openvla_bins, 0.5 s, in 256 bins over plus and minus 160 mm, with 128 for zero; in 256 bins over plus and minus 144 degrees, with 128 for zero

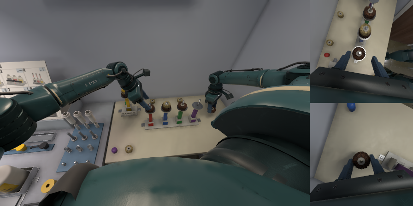R 356 34 709, 17 79 59, -72 51 -47, 49. L -39 -3 558, 47 54 69, 15 73 -67, 63. Base. Head -31 47. Camera 621, 0 -68 -73

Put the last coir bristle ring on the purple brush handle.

87 84 61 128 119 119 83 62 175 115 128 144 145 153 128 128 128 128 128
